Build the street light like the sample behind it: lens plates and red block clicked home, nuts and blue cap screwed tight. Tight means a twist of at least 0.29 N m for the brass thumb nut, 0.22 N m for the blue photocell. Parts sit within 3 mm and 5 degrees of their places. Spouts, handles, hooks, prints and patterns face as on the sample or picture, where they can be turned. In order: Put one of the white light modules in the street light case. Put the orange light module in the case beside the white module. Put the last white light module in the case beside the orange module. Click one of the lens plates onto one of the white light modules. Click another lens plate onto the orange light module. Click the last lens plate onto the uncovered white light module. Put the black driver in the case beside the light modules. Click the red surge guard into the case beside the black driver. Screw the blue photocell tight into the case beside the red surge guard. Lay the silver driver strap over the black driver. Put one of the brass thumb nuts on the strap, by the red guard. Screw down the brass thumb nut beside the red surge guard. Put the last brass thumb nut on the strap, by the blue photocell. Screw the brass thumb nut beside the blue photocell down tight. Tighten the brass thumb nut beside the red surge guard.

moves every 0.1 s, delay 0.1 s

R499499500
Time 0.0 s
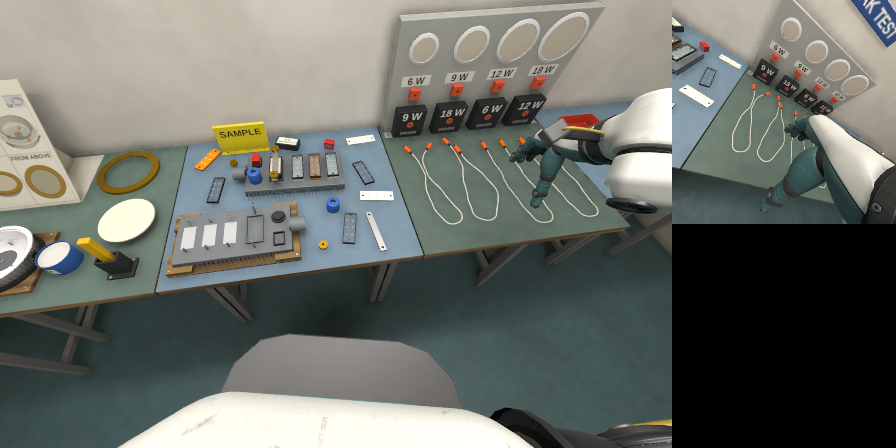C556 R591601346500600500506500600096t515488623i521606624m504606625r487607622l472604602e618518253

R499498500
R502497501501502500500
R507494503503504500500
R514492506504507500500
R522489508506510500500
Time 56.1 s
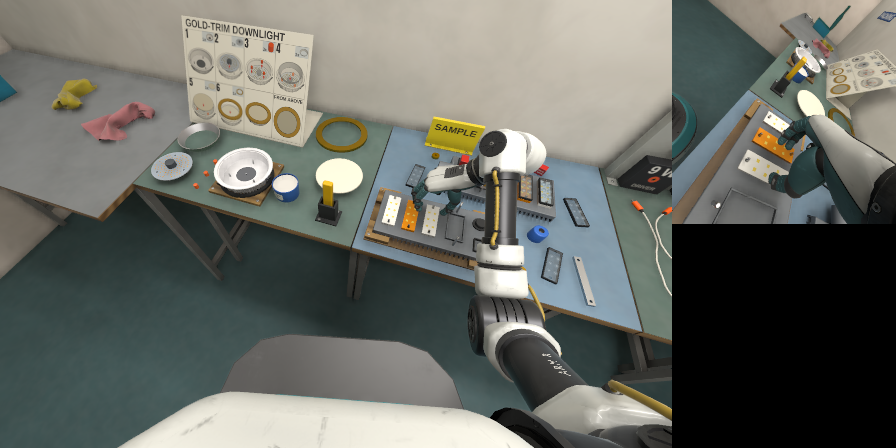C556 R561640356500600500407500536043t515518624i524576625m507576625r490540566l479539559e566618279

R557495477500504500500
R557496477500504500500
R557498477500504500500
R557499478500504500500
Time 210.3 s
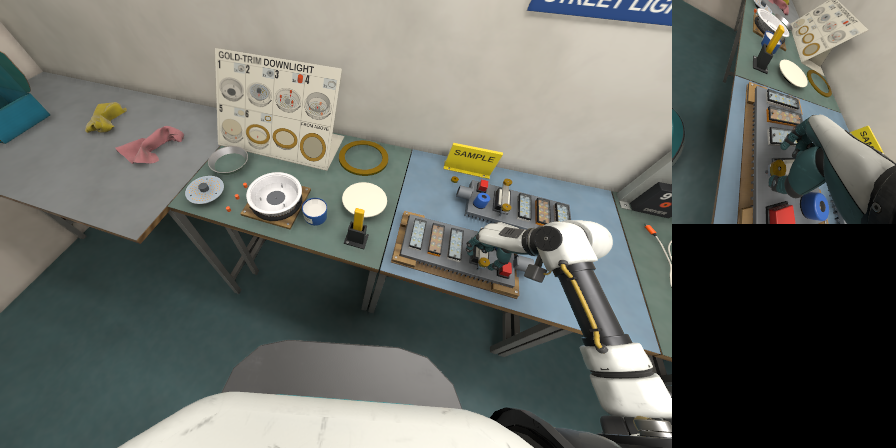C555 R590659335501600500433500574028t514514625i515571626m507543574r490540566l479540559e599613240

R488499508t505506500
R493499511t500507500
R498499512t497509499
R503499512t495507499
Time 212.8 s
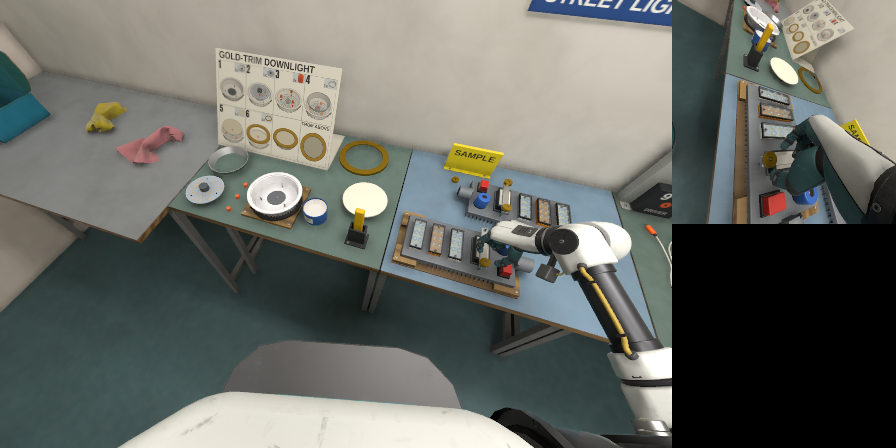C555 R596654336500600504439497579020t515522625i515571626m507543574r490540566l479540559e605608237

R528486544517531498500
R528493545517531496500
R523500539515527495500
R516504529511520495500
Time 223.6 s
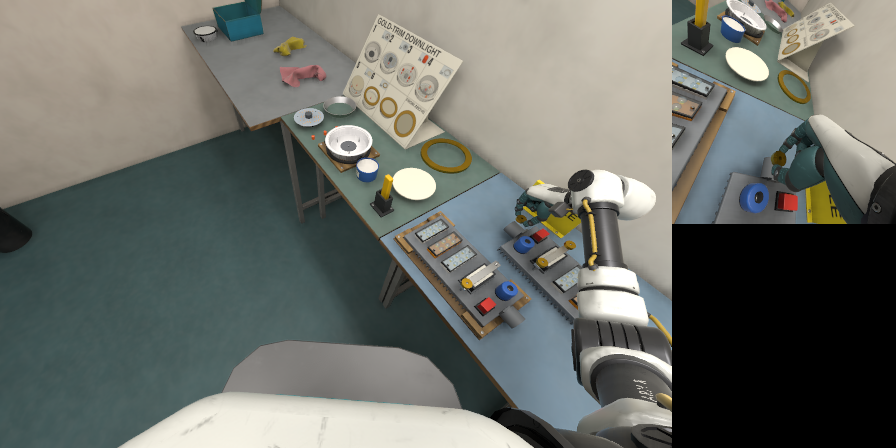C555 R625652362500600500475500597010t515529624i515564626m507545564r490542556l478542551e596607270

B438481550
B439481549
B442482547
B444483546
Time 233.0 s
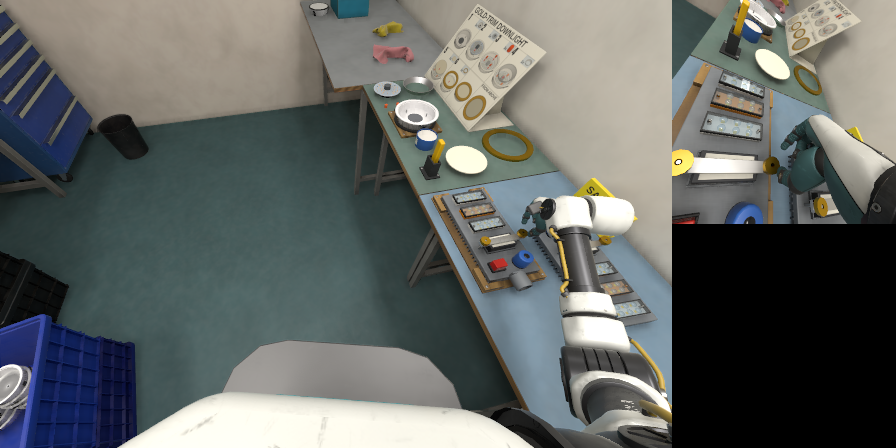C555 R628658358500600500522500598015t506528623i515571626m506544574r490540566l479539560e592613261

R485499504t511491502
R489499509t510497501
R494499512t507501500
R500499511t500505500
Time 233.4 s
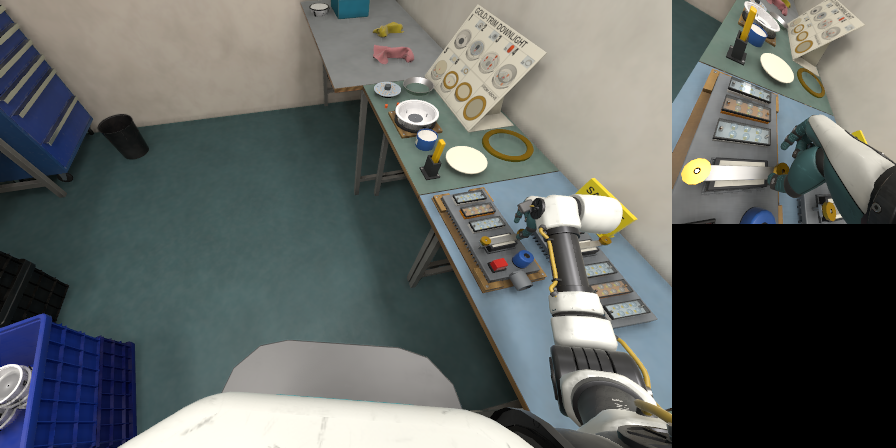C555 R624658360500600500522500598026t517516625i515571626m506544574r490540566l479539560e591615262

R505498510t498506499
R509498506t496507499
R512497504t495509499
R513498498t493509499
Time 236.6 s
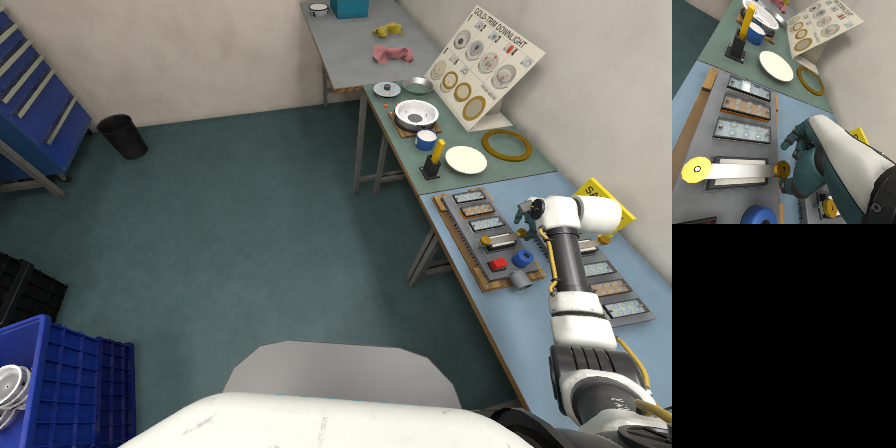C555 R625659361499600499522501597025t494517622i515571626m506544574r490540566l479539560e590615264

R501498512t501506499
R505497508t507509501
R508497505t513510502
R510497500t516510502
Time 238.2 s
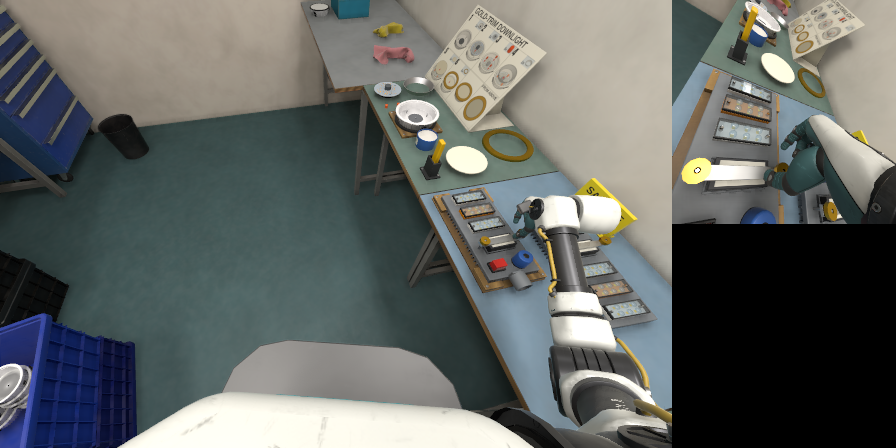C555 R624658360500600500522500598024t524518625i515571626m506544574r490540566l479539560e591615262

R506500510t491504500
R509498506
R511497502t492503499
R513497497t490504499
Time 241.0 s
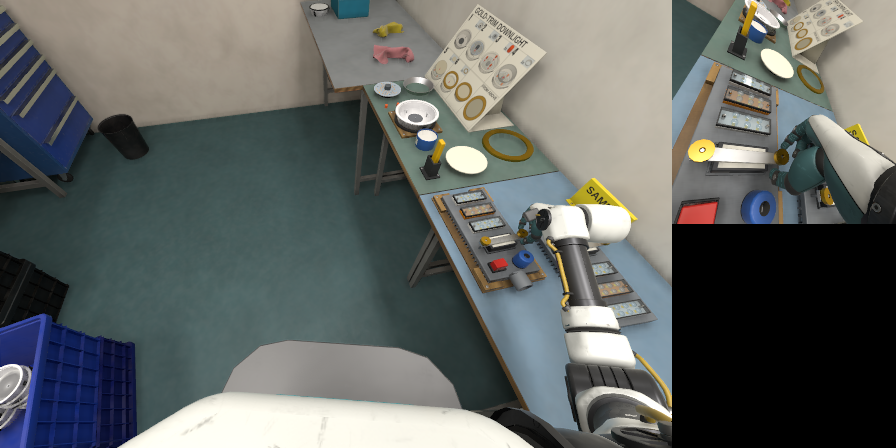C555 R626659354500600500522500598019t516523625i515571626m506544574r490540566l479539560e593615256

Rt499500500
hold
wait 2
R502497507
R503496515
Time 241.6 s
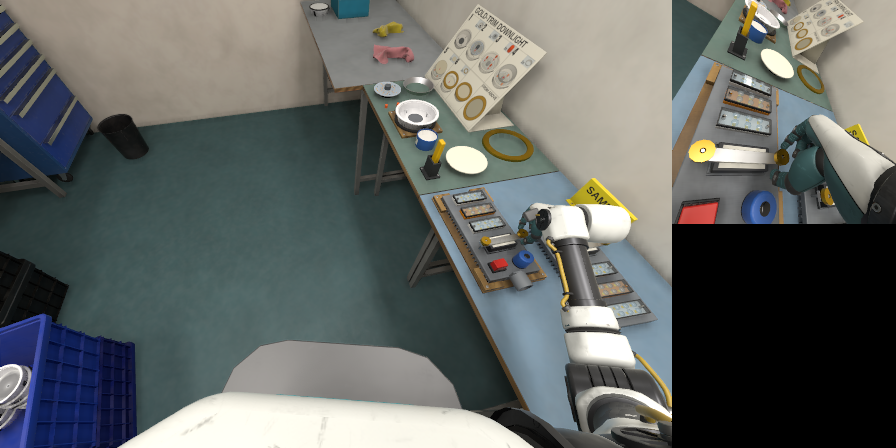C555 R626659354500600500522501598020t515523625i515571626m506544574r490540566l479539560e594615255

R499496516
R494497512500500499500
R492498511501500499500t501507499
R494498512t503510499
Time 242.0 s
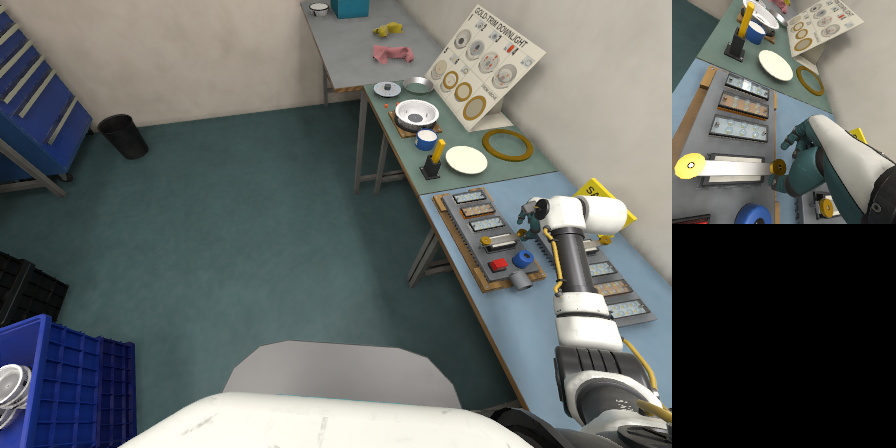C555 R626658359500600499522501598028t513515625i515571626m506544574r490540566l479539560e591614262

R499498513t503514499
R504498513t501516498
R510498509t498516498
R513498504t496512498
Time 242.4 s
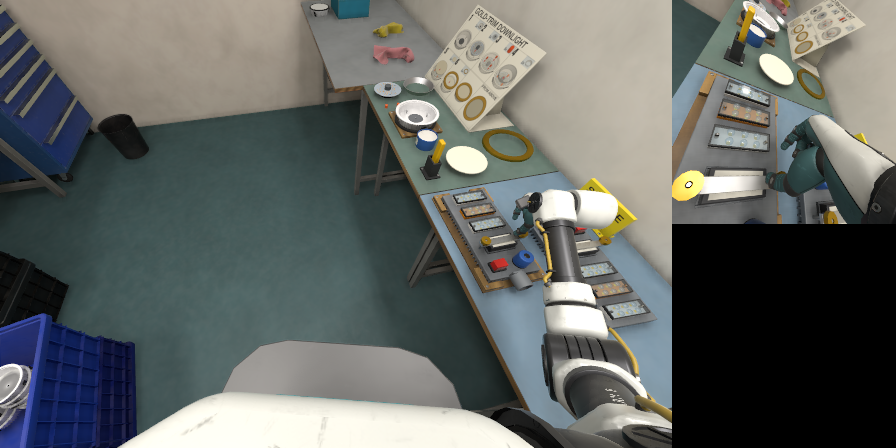C555 R625658363500600500522500598023t519520625i515571626m506544574r490540566l479539560e589614267

R514498498t494507498
R510498493t497498500
R506498489t499493501
R502498488t500492502
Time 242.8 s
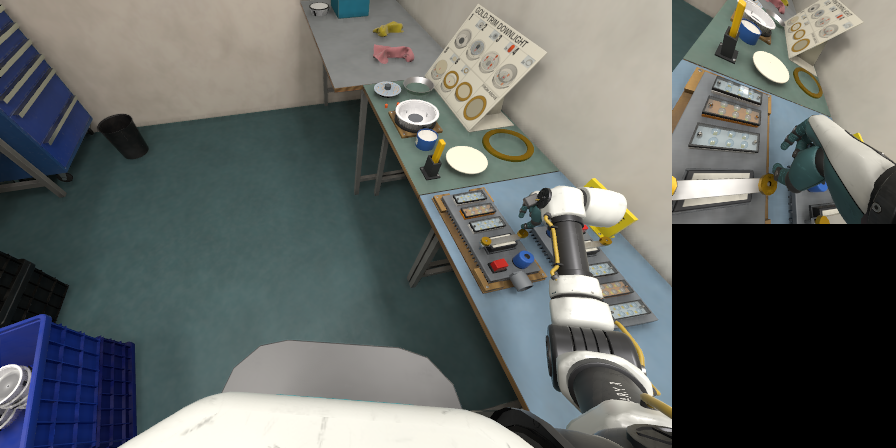C555 R630659363500600500522500598012t515531623i515571626m506544574r490540566l479539560e590612268

R497499487t500492502
R493499487t501490502
R488500489t502488502
R486499493t505487502
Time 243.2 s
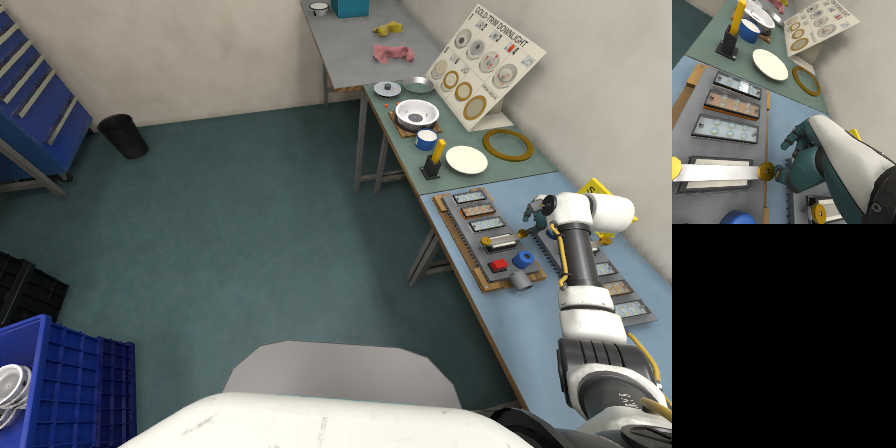C555 R630658359501600500522500598013t512530623i515571626m506544574r490540566l479539560e592613262

R484499499t507488502
R484499505t510493501
R488500510t510499500
R493500513t508504500
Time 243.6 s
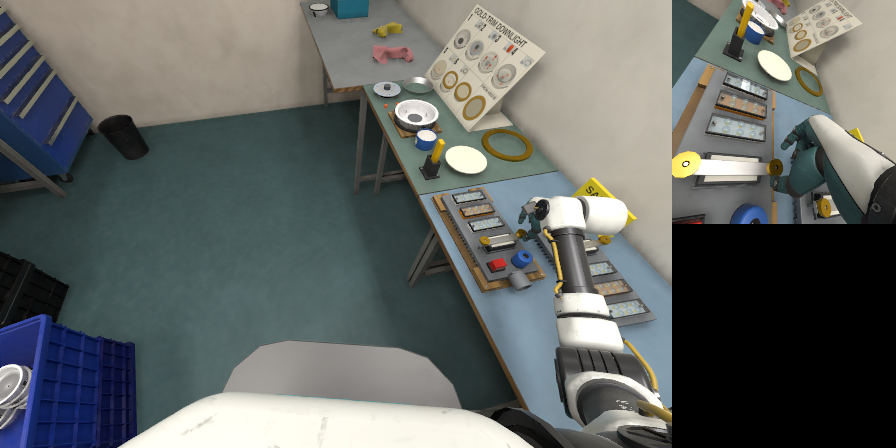C555 R626658360501600500521500598030t513513625i515571626m506544574r490540566l479539560e590615263

R499499513t506508500
R503498512t503511499
R508498509t499513499
R512498505t497514499
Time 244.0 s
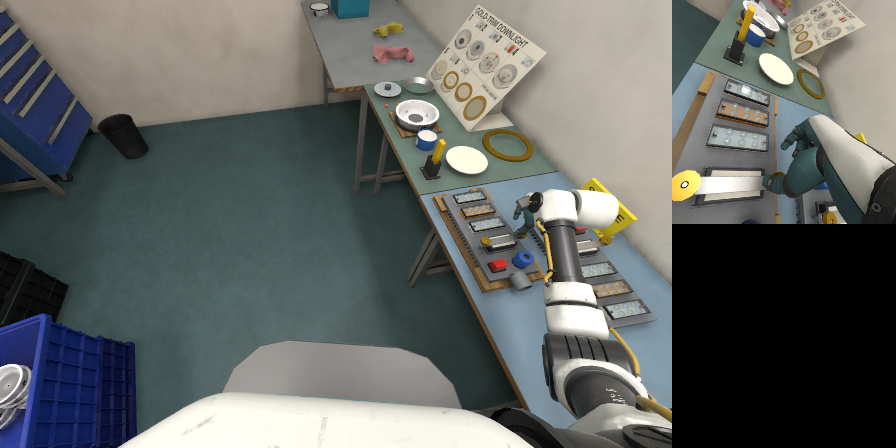C555 R626659363500600500522500598028t524514625i515571626m506544574r490540566l479539560e589614268

R513498499t495511499
R512499493t493506499
R508499489t491502499
R503498487t492498500
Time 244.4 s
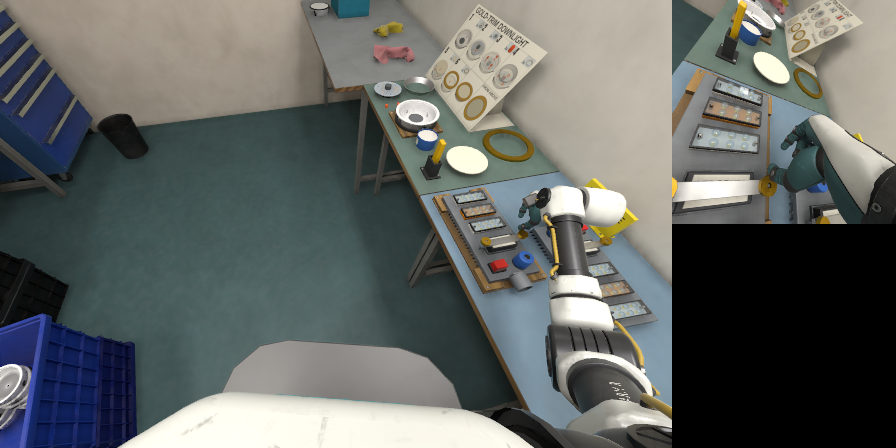C555 R630658363500600500522500598014t521529623i515571626m506544574r490540566l479539560e590612267

R498499486t493495501
R493498488t496493501
R489499492t498492502
R486499495t501490502
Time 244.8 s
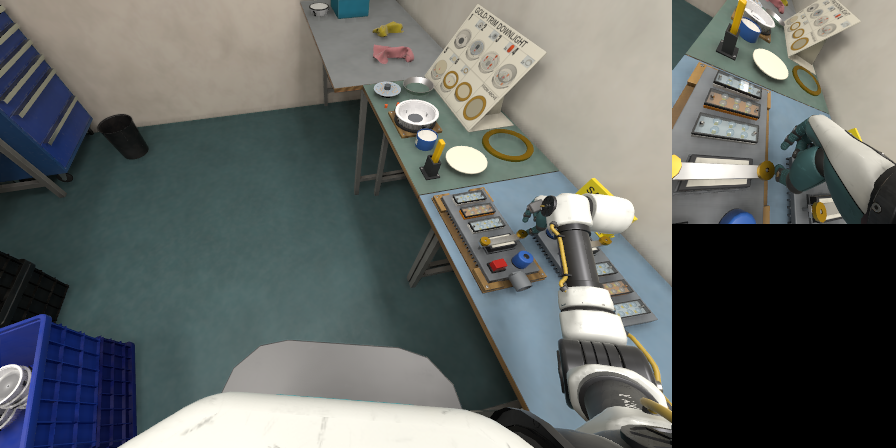C555 R630658359500600500522500598012t511530623i515571626m506544574r490540566l479539560e592613262

R485499500t504491502
R485499504t508492502
R488499510t511496501
R491499513t514501501
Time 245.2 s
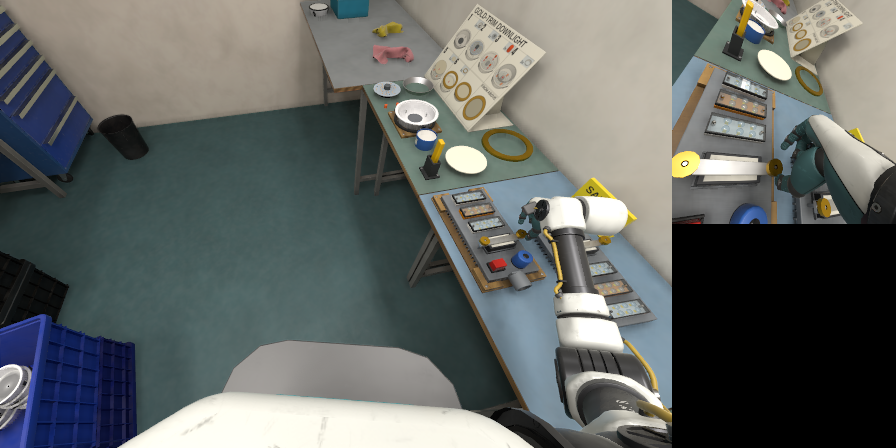C555 R626658359501600500521500598025t505518624i515571626m506544574r490540566l479539560e591615261

R497499515t514508500
R502499514t511514500
R508499511t505517499
R512499506t500518499
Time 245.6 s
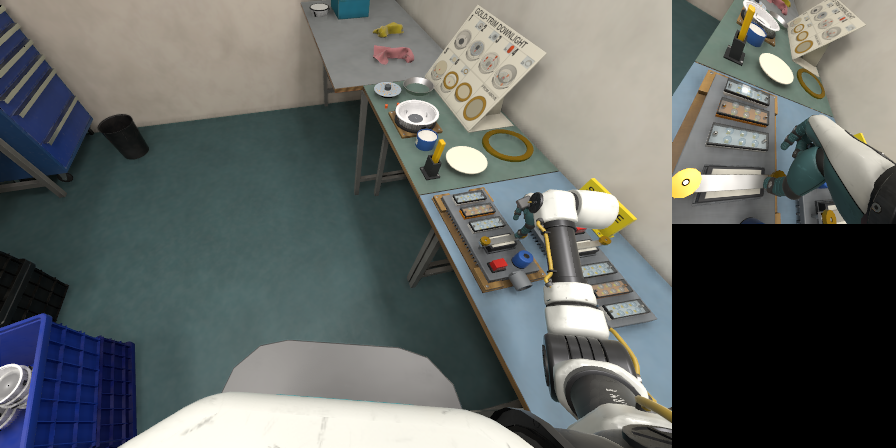C555 R626658363500600500522500598032t522511625i515571626m506544574r490540566l479539560e589614267

R513498500t497513498
R512498494t495507499
R507498490t493502499
R502498488t492499500
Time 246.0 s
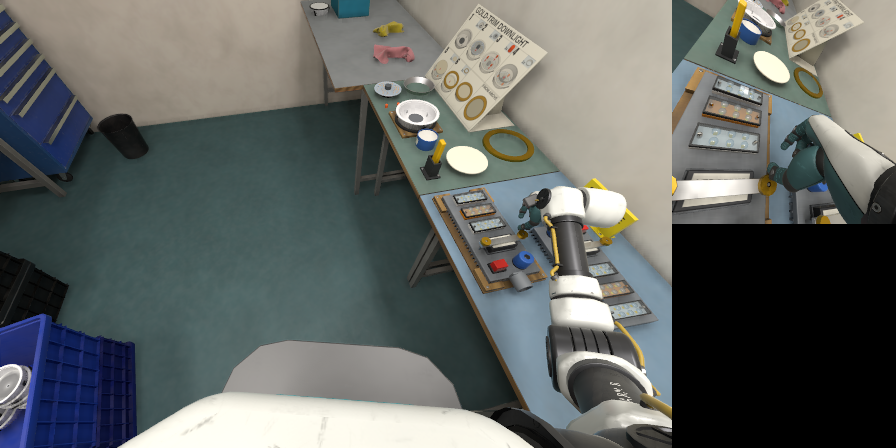C555 R630659363500600500522500598012t523530623i515571626m506544574r490540566l479539560e590612267

R497498487t492495501
R493498488t495492501
R489499491t497489502
R487499494t500487503
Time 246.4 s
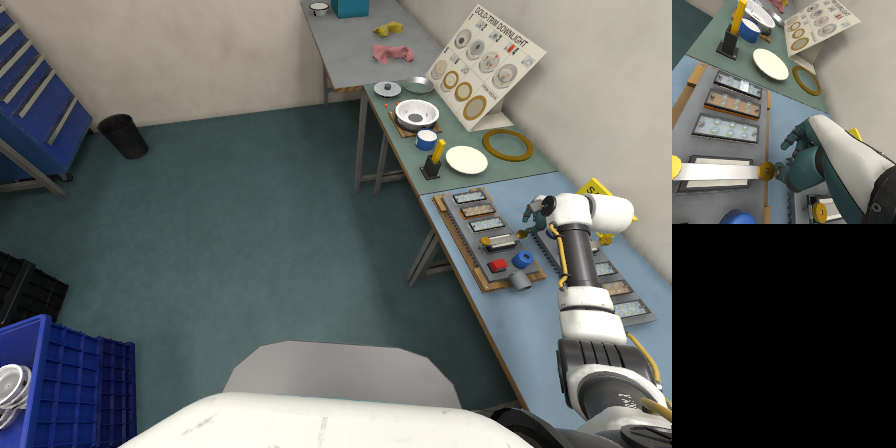C555 R630658359501600500522500598009t512534622i515571626m506544574r490540566l479539560e592613262

R485499500t503486503
R484499504t508487503
R486500509t512491502
R491500513t515497501
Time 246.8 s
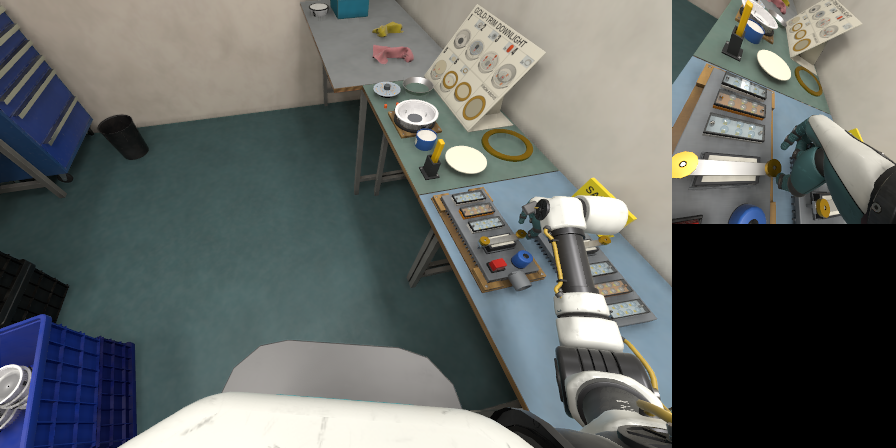C555 R626658359501600500521500598024t504519624i515571626m506544574r490540566l479539560e591614262

R497501514t515504500
R502500514t512511500
R506500511t510517500
R509499509t507522499
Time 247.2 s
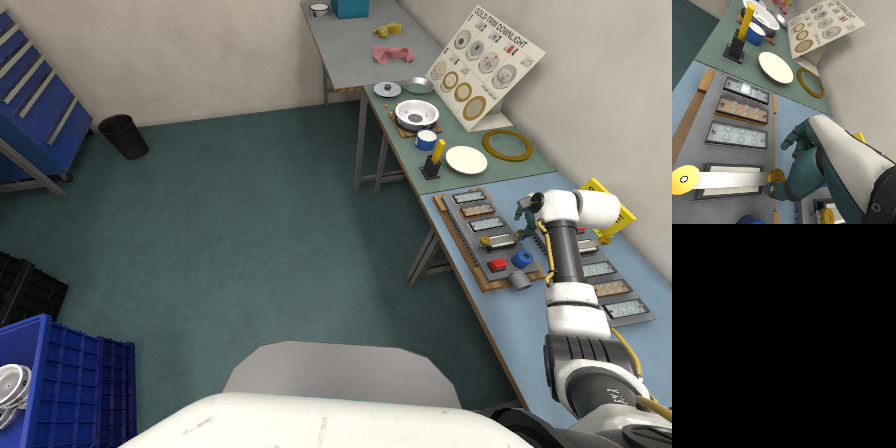C555 R626658363501600499521501598038t516504625i515571626m506544574r490540566l479539560e589614267

R510499505t504527499
R510499501t501532498
R508500498t497536497
R505500495t494539495
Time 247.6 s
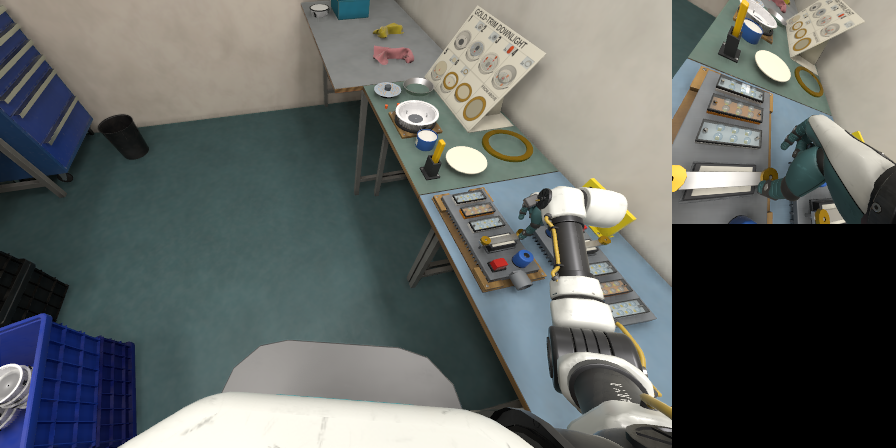C555 R630658363500600499522501598039t526503625i515571626m506544574r490540566l479539560e591612269

R502500494t492539494
R499499495t491538493
R495499498t489536492
R492499502t489533491
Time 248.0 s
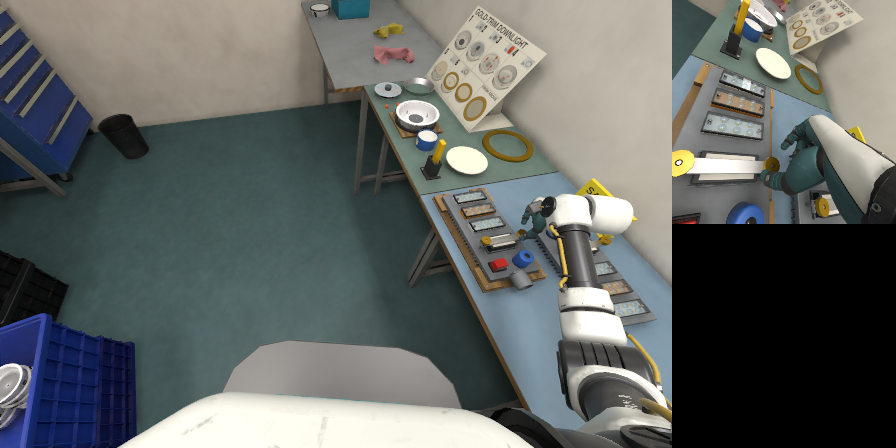C555 R630659359499600499522501598025t527518625i515571626m506544574r490540566l479539560e593613263

R491498507t490529491
R491498511t490527491
R493498516t491526491
R496498519t493526491
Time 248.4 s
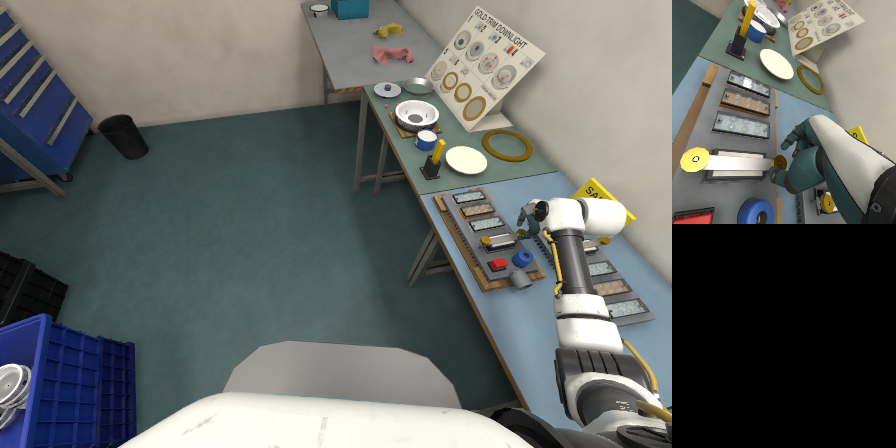C554 R626659358500600499522501598017t517525624i515571626m506544574r490540566l479539560e592615262

R501497520t497527491
R505497520
R510498518t500534491
R514498515t501539490
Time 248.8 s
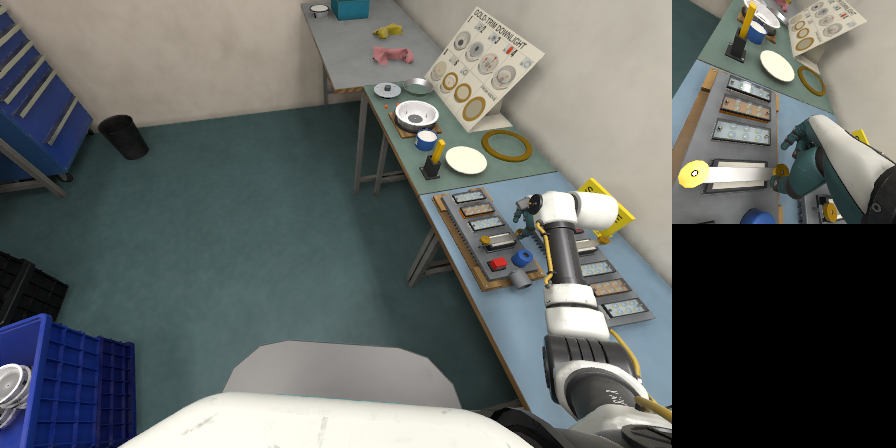C554 R626659362500600498522502597029t511514625i515571626m506544574r490540566l479539560e590614268

R515498510
R515498506t497545489
R513498502t494546488
R511498499t491547488
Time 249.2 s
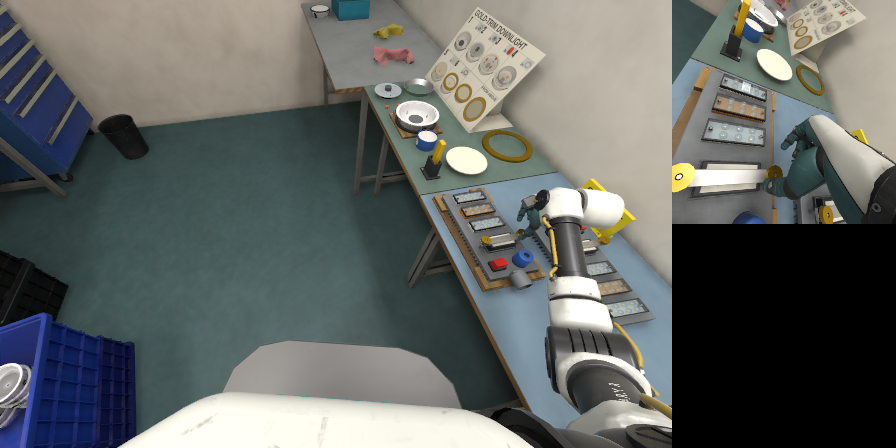C554 R630659363499600498523502597035t520508625i515571626m506544574r490540566l479539560e592613270

R504498498t493546487
R495499494t502510497
R492496493t503479508
R494495495t504472510
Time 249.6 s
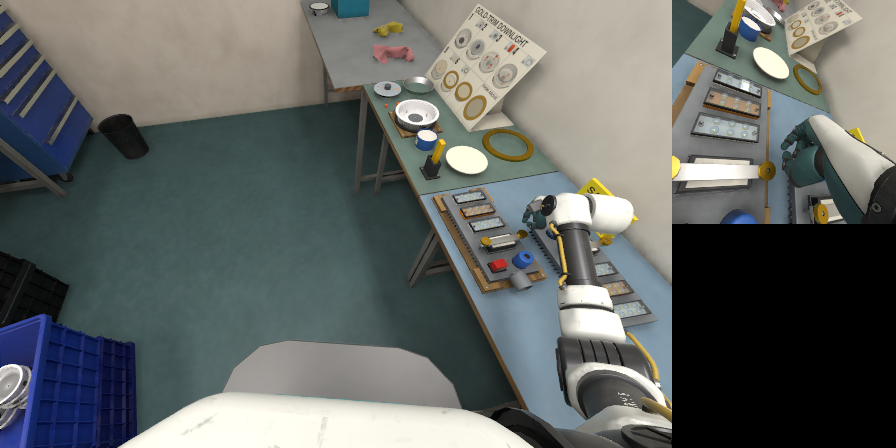C555 R630659359500600500522500598000t511552614i515571626m506544574r490540566l479539560e592613262

Rt503478507
R498499498t504482504
Rt506482503
Rt507483503
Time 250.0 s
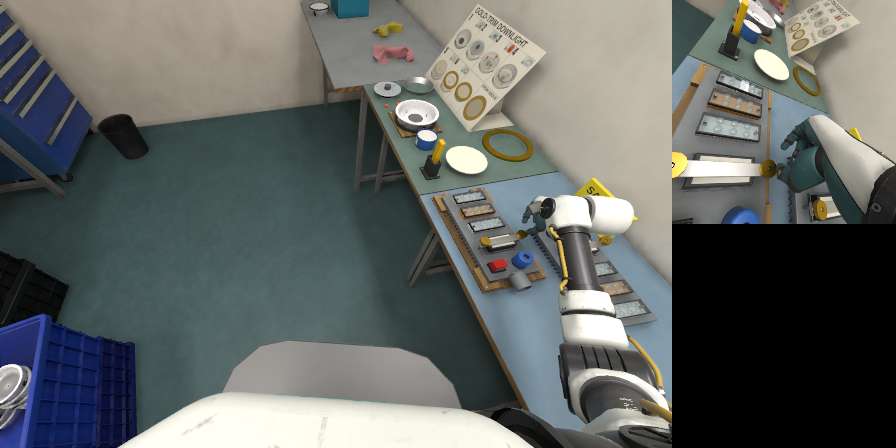C555 R630658359501600500522499598012t511531623i515571626m506544574r490540566l479539560e592613262

Rt508485502
R494500498t509488502
R489501497t509492501
R486500500t508496500
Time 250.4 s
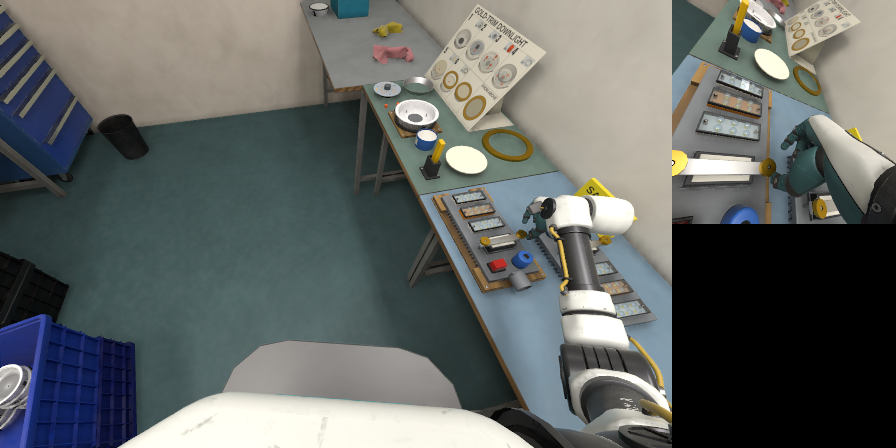C555 R629658359501600500521500598026t513516625i515571626m506544574r490540566l479539560e592614261

R485499503t508500500
R489498508t505504500
R493498511t502506500
R499499511t497507500
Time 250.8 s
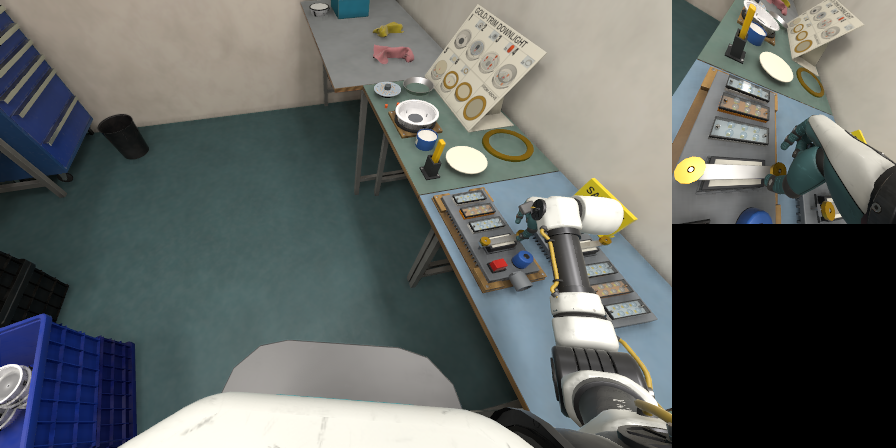C555 R625659360500600500522500598028t520514625i515571626m506544574r490540566l479539560e590615262

R503499511t495509499
R508498509t494512499
R512498507t493514498
R514498502t491516498
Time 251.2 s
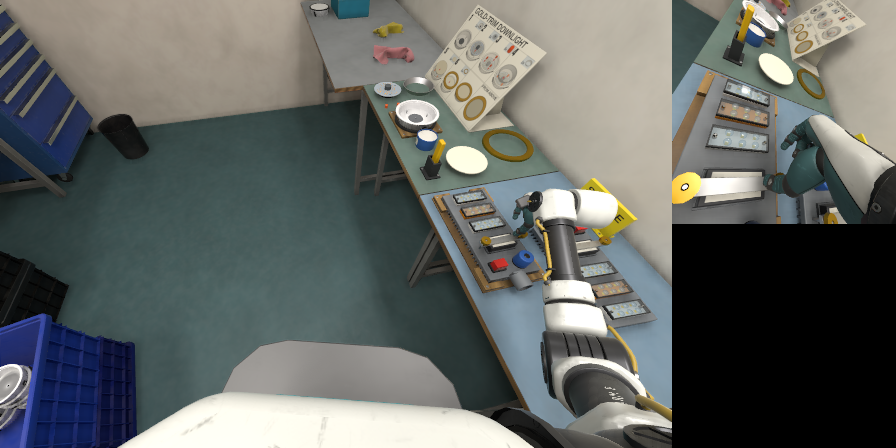C555 R626659364500600500522500598030t522513625i515571626m506544574r490540566l479539560e589614267

R515498498t489518497
R515498493t488518497
R514498489t484518497
R510498486t481517497
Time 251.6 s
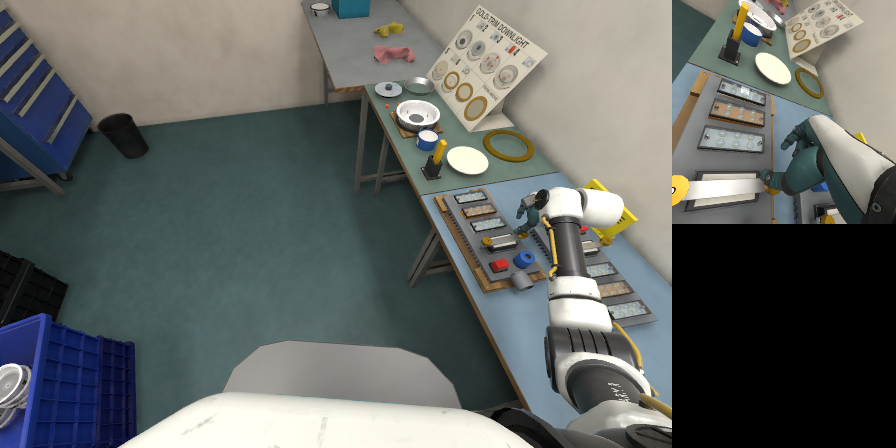C555 R629659363499600500523500597024t529518624i515571626m506544574r490540566l479539560e591613268

R506498486t477514497
R503498488t475511497
R499497491t473506498
R497497495t476501499
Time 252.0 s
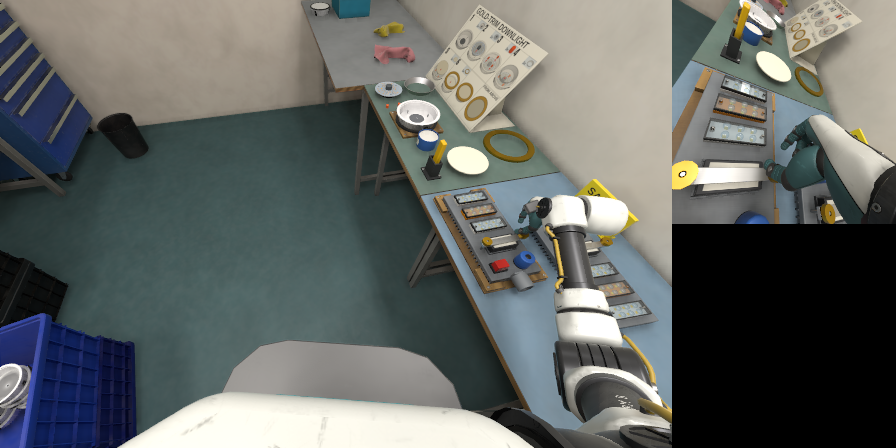C555 R628659360499600501523500597011t529531622i515571626m506544574r490540566l479539560e593614262

R497497499t475498499
R498497503t474496498
R500497506t475494498
R504497508t477494498
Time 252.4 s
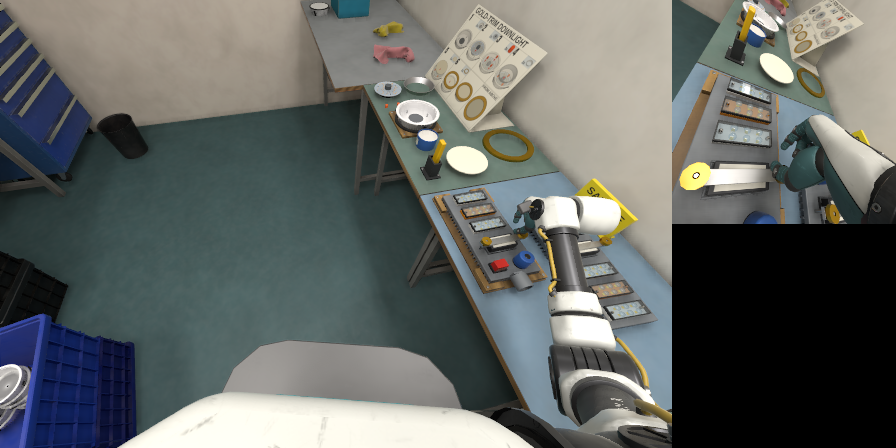C555 R625659360499600501522500597010t518532623i515571626m506544574r490540566l479539560e591615262

R509497509t480495498
R514497507t481497497
R518497504t482501497
R520498499
